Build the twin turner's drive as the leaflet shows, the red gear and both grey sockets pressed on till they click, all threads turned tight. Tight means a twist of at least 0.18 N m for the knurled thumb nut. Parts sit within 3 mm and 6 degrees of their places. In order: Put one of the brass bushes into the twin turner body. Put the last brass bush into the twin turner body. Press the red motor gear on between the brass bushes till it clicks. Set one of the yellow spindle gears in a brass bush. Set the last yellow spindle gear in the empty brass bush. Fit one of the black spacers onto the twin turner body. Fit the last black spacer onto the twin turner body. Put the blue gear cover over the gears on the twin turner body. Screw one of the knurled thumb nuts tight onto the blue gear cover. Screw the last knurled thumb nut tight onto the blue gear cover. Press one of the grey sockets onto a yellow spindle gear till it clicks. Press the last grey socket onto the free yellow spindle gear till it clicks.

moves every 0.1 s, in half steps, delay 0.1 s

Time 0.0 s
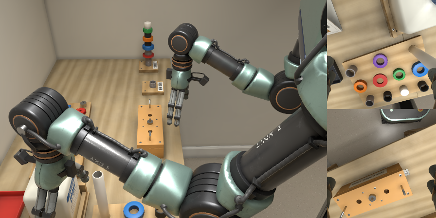C537 R514642442500600500468500405126t500425646i512574647m488574647e584609415 L449635346500600500533500595126t500575645i512426647m488426647e520601321

R503498500 L503498500
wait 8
L501500496500498500500t500499500i500501500m500501500
L502506480500486500500t500491500i500509500m500509500
L500514460500472500500t500488500i500512500m500512500
R501498498 L505518440500462500500t500489500i500511500m500511500
L511516430500462500500t500491500i500511500m500511500
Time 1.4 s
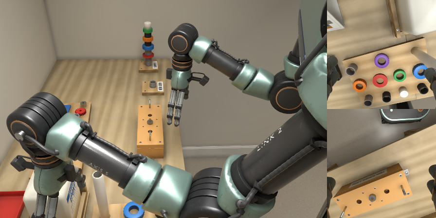C537 R514643443500600500468500405126t500425646i512574647m488574647e584609415 L448637341500600500520500598113t500566646i512436647m488436647e521602314

L523512416499462502500t500493500i500509500m500509500
L534506410499462502500t500494500i500504500m500504500
L546494408500460500500t500495500i500504500m500504500
L551480412500462500500t500496501i500507500m500507500
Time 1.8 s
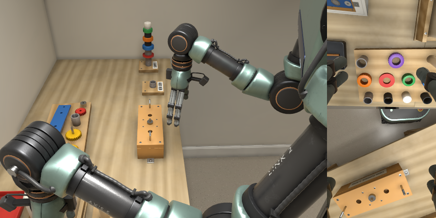C537 R514642442500600500468500405126t500425646i512574647m488574647e584609415 L452639326500600499496501600096t500558646i512445647m488445647e524603301

L552470423500466500500t500502500i500502500m500502500
L544470440500472500500t500500499i500502500m500502500
L526480467500482500500t500484499i500512500m500512500
L511490488t500498500i500498500m500498500
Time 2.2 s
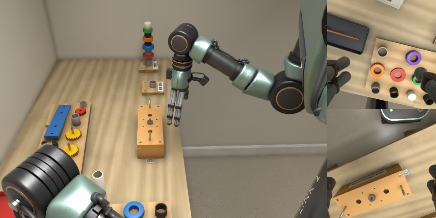C537 R514642442500600500468500405126t500425646i512574647m488574647e584609415 L462634309499600500471500596091t500556646i512448647m488448647e531597274

Lt500501500
hold
hold
hold
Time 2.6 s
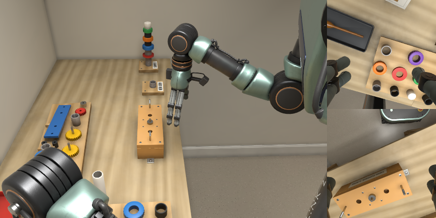C537 R514643442500600500468500405126t500425646i512574647m488574647e584609415 L462634308500600500469500595090t500554646i512447647m488447647e530597274

L506496500
hold
hold
L504498501
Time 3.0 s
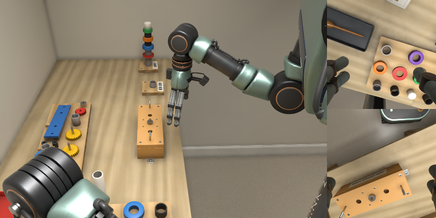C537 R514642442500600500468500405126t500425646i512574647m488574647e584609415 L463634308500600500469500595091t500554646i512446647m488446647e531597273

hold
hold
B501497498
B504487491
B509473480
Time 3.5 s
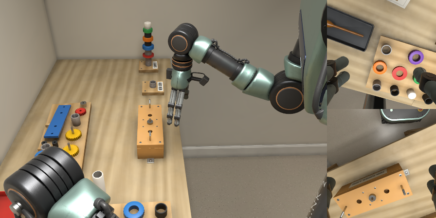C537 R514642443500600500467500405126t500425646i512574647m488574647e584609415 L463634309500600500470500595091t500554646i512446647m488446647e531597274

L501496508498500499500 B513459470
L501494517 B516448462
B517441457
B518439456
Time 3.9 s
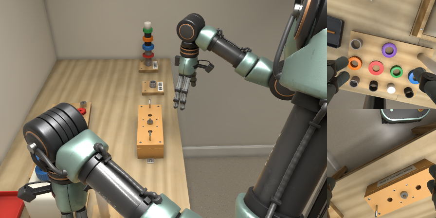C537 R524643473500600500458500409126t500425646i512574647m488574647e592609438 L459634345500600499480501598091t500554646i512446647m488446647e523597303

B518441456
B516446460
B513457467
B510467476
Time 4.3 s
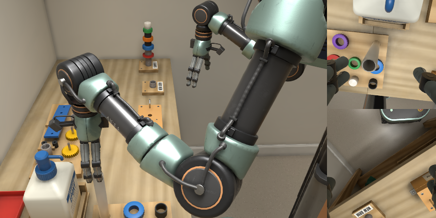C537 R537643500500600500448500414126t500425646i512574647m488574647e599609455 L459633380500600499490501600091t500554646i512446647m488446647e519597327

B505483487
B504492493
B511493489
B523486480
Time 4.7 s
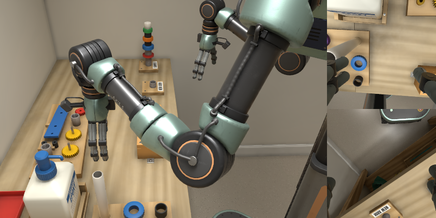C537 R543642509500600500445500416126t500425646i512574647m488574647e604609465 L460633392500600499494501600091t500554646i512446647m488446647e517597341

B536476468
B545469460
B550464455
B553461453
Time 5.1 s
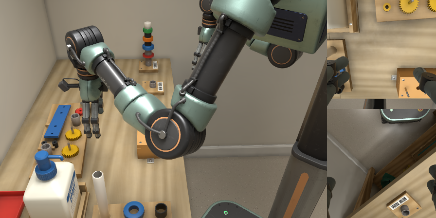C537 R546643534500600500436500423126t500425646i512574647m488574647e603609484 L451634427500600499505501600091t500554646i512446647m488446647e502597371

B550463455
B544468459
B536474465
B524483477
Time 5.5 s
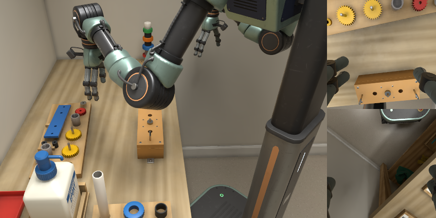C537 R552643559500600500428500430126t500425646i512574647m488574647e603609500 L446634463500600499516501599091t500554646i512446647m488446647e492597397

B512492488
hold
hold
hold
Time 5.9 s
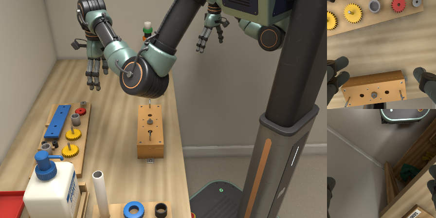C537 R555642565500600500426500432126t500425646i512574647m488574647e604609507 L446633472500600499519501598091t500554646i512446647m488446647e489597408

hold
hold
hold
hold
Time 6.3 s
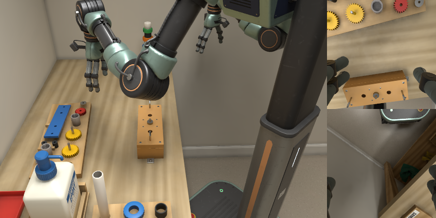C537 R555643565500600500426500432126t500425646i512574647m488574647e603609507 L446634472500600499519501598091t500554646i512446647m488446647e489597409

hold
hold
hold
L494514479500506500500t500493500i500505500m500505500
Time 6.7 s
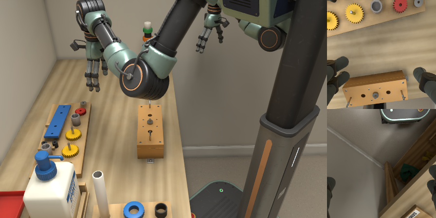C537 R555642565500600500426500432126t500425646i512574647m488574647e604609507 L446634471500600499519501598091t500554646i512446647m488446647e489597409

L486530456500512500500t500487494i500511498m500511498
L477546429500518500500i500511497m500511497
L472556414499520502500i500512492m500512492
L470560407499522502500t500495495i500514485m500514485
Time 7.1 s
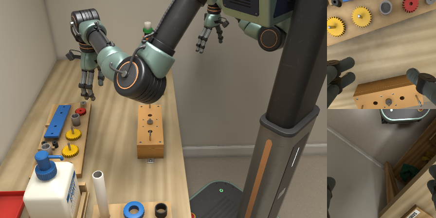C537 R555642565500600500426500432126t500425646i512574647m488574647e603609507 L441642459500600499529501596066t500541641i512458644m488458644e486589395

L470562407500524500500t500489490i500512487m500512487
L470560410500524500500t500489490i500510492m500510492
L470560413499522502500i500510497m500510497
L468562409499522502500t500497497i500506499m500506499
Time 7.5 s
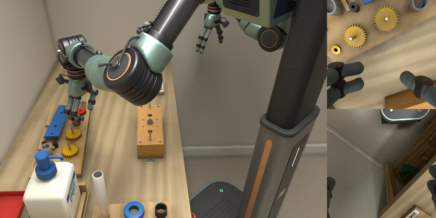C537 R555642565500600500426500432126t500425646i512574647m488574647e603609507 L434656441500600498545502589040t500530630i512473631m488473631e484579382

L470560410499522502500t500497499i500505499m500505499
L471558411499522502500t500495500
L475554417499522502500t500499499i500503499m500503499
L480544435499518502500t500494498i500507498m500507498
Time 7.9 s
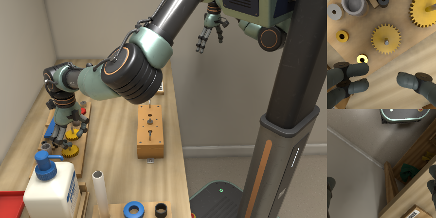C537 R555642565500600500426500432126t500425646i512574647m488574647e603609507 L427668423499600498558502581032t500526629i512477630m488477630e484576379

L486530453499512502500t500499500i500501500m500501500
L494514476t500492497i500505498m500505498
Lt500499501i500497501m500497501
hold
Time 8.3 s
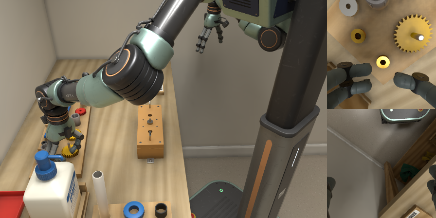C537 R555642565500600500426500432126t500425646i512574647m488574647e603609507 L425673416498600497562503578023t500521627i512481629m488481629e485577380

hold
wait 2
L502496501
L502496504
hold
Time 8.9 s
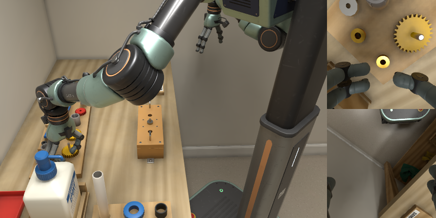C537 R555642565500600500426500432126t500425646i512574647m488574647e603609507 L424672417498600497562503578028t500523629i512478630m488478630e485577380

hold
hold
L503512500502502501500
L501526498
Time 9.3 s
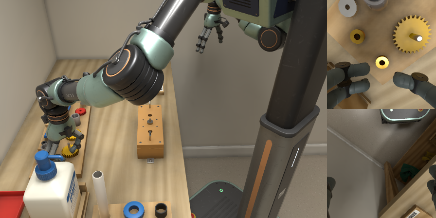C537 R555642565500600500426500432126t500425646i512574647m488574647e603609507 L424673417498600498563503578028t500523629i512478630m488478630e485578380

L501540498
L501546498
L503542500
L503530500
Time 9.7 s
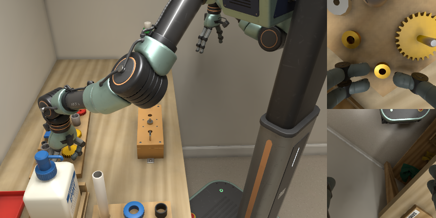C537 R555642565500600500426500432126t500425646i512574647m488574647e603609507 L424681417498600498563503578028t500523629i512478630m488478630e487583385

L503514500
hold
Lt500501501
L503500500
Lt500496501i500504500m500504500
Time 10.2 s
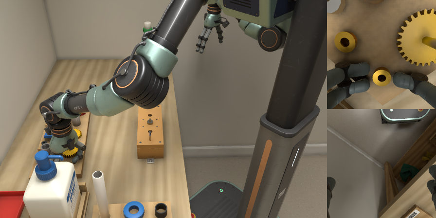C537 R555642565500600500426500432126t500425646i512574647m488574647e603609507 L424684417498600498563503578028t500523629i512478630m488478630e488586388

Li500505500m500505500
Lt500496501
Lt500497500i500505500m500505500
Li500505500m500505500
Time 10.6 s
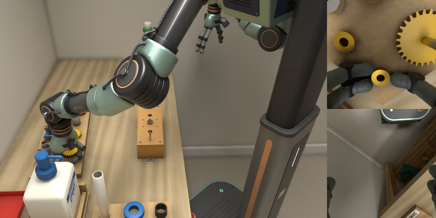C537 R555642565500600500426500432126t500425646i512574647m488574647e603609507 L425684417498600498563503578020t500519629i512482630m488482630e488586388

Lt500498500
Lt500502500i500500501m500500501
Lt500500499i500500499m500501499
L501502498t500498499i500501499
hold
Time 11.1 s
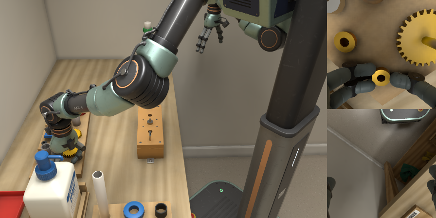C537 R555642565500600500426500432126t500425646i512574647m488574647e603609507 L424684417498600498563503578017t500519628i512485630m488485630e488586388

Lt500497500i500502500m500502500
L503502500
hold
Li500503499m500503499
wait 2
L501500498
L501494498
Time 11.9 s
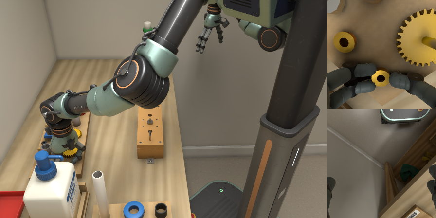C537 R555642565500600500426500432126t500425646i512574647m488574647e603609507 L424684417498600498563503578015t500518628i512486630m488485630e488586388

L501478498
L506462502500502500500
L522450517500508500500
L545446534500514500500
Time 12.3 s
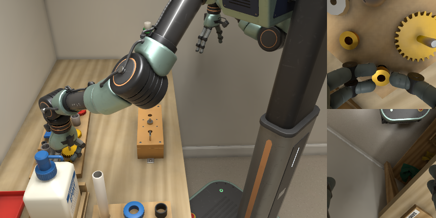C537 R554642565500600500426500432126t500425646i512574647m488574647e603609507 L426678418498600498565503576015t500518629i512486630m488486630e487582383

L570452554500522500500t500497499
L585462567500530500500
L593472573500532500500
L593478573500532500500
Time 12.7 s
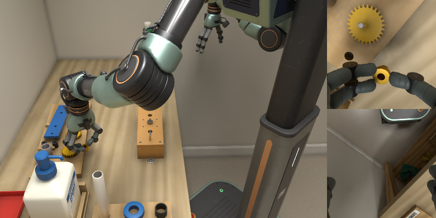C537 R555642565500600500426500432126t500425646i512574647m488574647e603609507 L439671428497600498576504565015t500518629i512486630m488486630e490579378

L594480575501532498500
L594482575501534498500
L591482575500534500500
L593482576500534500500
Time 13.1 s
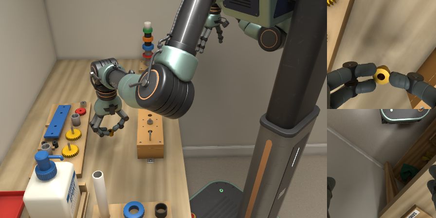C537 R555642565500600500426500432126t500425646i512574647m488574647e603609507 L460667445497600499590503543015t500518629i512486630m488486630e505590381

L593484576500532500500
L593488573500532500500
L593494573500532500500
L585500567500528500500
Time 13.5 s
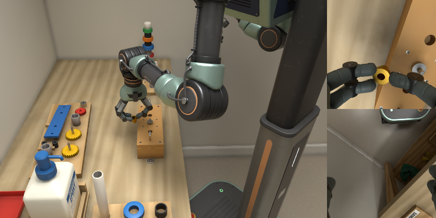C537 R555642565500600500426500432126t500425646i512574647m488574647e603609507 L479665460496600500598504521015t500518629i512486630m488486630e529603396

L569512552500520500500
L542522531500510500500
L518524513
L506518502
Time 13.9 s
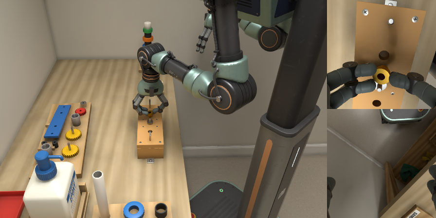C537 R555643565500600500426500432126t500425646i512574647m488574647e603609507 L489668468496600500599504512015t500518629i512486630m488486630e544605408

L501512498
L501510498
L501508498
hold
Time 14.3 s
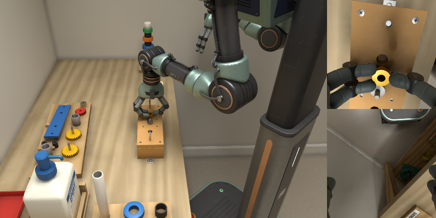C537 R555642565500600500426500432126t500425646i512574647m488574647e603609507 L489670468496600500599504512015t500518629i512486630m488486630e545605409

hold
hold
L501500498496500499500t500494498i500505498m500505499
L502498504490500499500t500491496i500507497m500507497
L499496510486500498500t500491496i500508497m500508497
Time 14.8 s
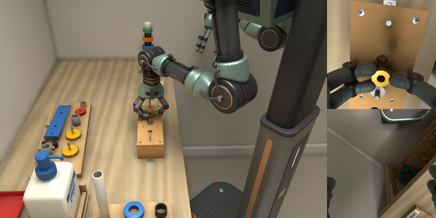C537 R555642565500600500426500432126t500425646i512574647m488574647e603609507 L489670468496600498599504512014t500517628i512486630m488486630e545605412

L499494513481500497500i500508496
L498494514476500497500t500492496m500508496
L499498513476500497500
L498500511486500498500i500507497
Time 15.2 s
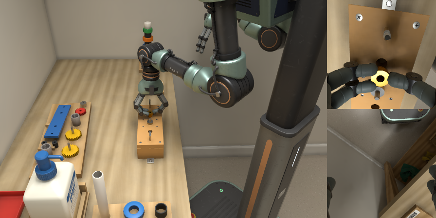C537 R555642565500600500426500432126t500425646i512574647m488574647e603609507 L489670470498599487599504511012t500516629i512487630m488487630e545607420

L500502506
L503502503
L504502501500500500500
L502502501
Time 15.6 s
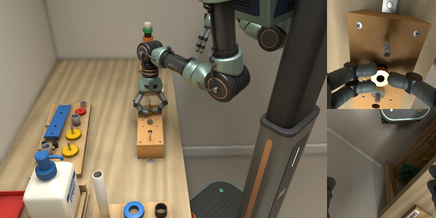C537 R555642565500600500426500432126t500425646i512574647m488574647e603609507 L489670472499598480599504511012t500516629i512487630m488487630e545607426

L497502503
L497502503504500501500
L500502500513500503500
L501502496523500504500
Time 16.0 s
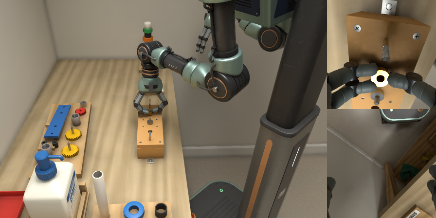C537 R555643565500600500426500432126t500425646i512574647m488574647e603609507 L489671472499598481599504511012t500516629i512487630m488487630e544607427

L501504493526500504500
L501506493524500503500
L502508494520500502500
L501506496
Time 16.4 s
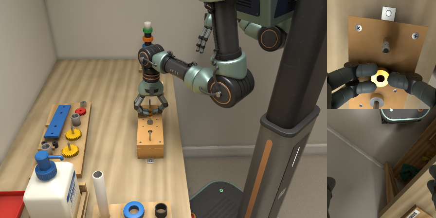C537 R555642565500600500426500432126t500425646i512574647m488574647e603609507 L489672472496600498599504512012t500516629i512487630m488487630e545606415

L500504497504500501500
hold
hold
Lt500493497i500506497m500506498
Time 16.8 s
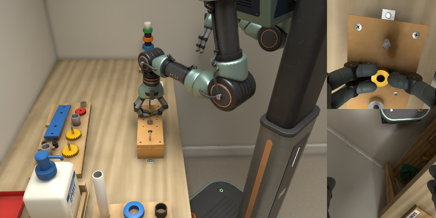C537 R555642565500600500426500432126t500425646i512574647m488574647e603609507 L489673472496600502599504512012t500516629i512487630m488487630e545606413

Lt500497499i500503499m500502499
Lt500501500i500499500m500499500
Lt500502500i500498500m500498500
Lt500503500i500497500m500497500
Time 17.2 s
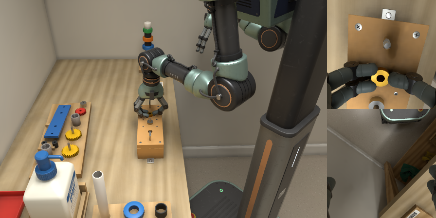C537 R555642565500600500426500432126t500425646i512574647m488574647e603609507 L489673472496600502599504512014t500517629i512486631m488486631e545606413

Lt500504500i500496500m500496500
Lt500507501i500492499m500492499
Lt500508502i500493500m500493500
Lt500507502i500495500m500495500
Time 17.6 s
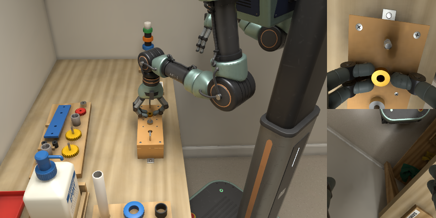C537 R555642565500600500426500432126t500425646i512574647m488574647e603609507 L488673472496600502599504512021t500521628i512482631m488482630e545606413

hold
L503498500t500504501
L503490500
L501476498
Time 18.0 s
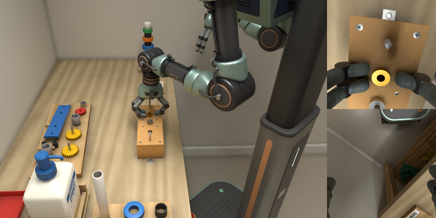C537 R555642565500600500426500432126t500425646i512574647m488574647e603609507 L488673472496600502599504512031t500526629i512478631m488477630e545606413

L480472483500492500500t500498500
L457474465500482500500t500496500
L434484448500472500500
L421490439500464500500
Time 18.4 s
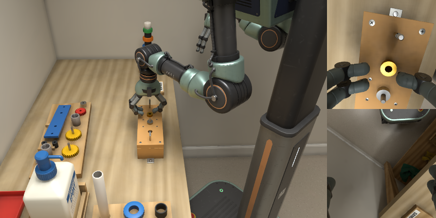C537 R555643565500600500426500432126t500425646i512574647m488574647e603609507 L485668469496600501598504517031t500526630i512478631m488477630e539606409

L415498436500462500500
L415498436500462500500
L418500436500462500500
L421500439500462500500
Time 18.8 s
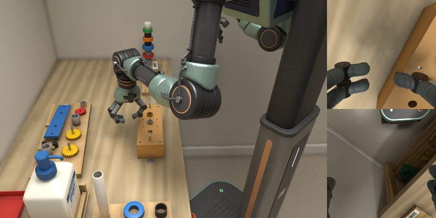C537 R555642565500600500426500432126t500425646i512574647m488574647e603609507 L467668457496600500591504542029t500524630i512478631m488477630e516600393

L419500437500462500500
L418500436500460500500
L419502437500462500500
L417502437500462500500
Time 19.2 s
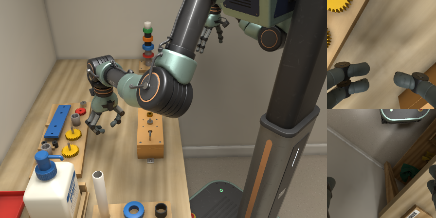C537 R555642565500600500426500432126t500425646i512574647m488574647e603609507 L450668444497600499576503565029t500524630i512478631m488477630e499590384

L417500437500462500500
L419500437500462500500
L418500436500460500500
L421502439500462500500
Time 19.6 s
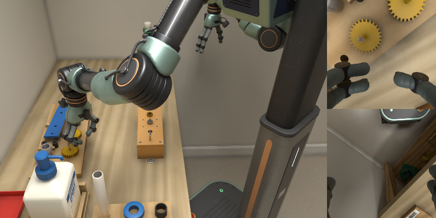C537 R555642565500600500426500432126t500425646i512574647m488574647e603609507 L430669430498600498553503585029t500524630i512478631m488477630e486581383

L421504439499464502500
L424508441499464502500
L440512453500472500500
L460514467500482500500
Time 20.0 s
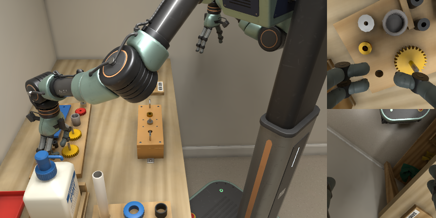C537 R555642565500600500426500432126t500425646i512574647m488574647e603609507 L415670419499600498532503595029t500524630i512478631m488477630e481580387

L479510482
L492502493499498502500
L501498498
hold
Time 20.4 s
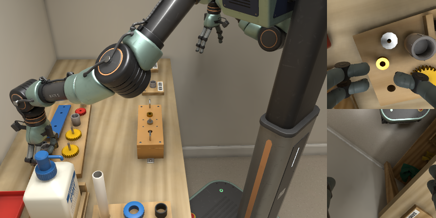C537 R555642565500600500426500432126t500425646i512574647m488574647e604609507 L409673415500600498524502597029t500524630i512478631m488477630e478582392

hold
hold
L504510501
L506524502499500502500
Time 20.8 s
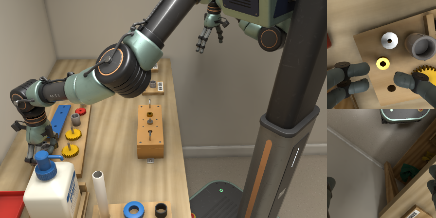C537 R555642565500600500426500432126t500425646i512574647m488574647e604609507 L409673415499600497524503597029t500524630i512478631m488477630e478582392

L506538502
L503544500
L503538500
L503530500
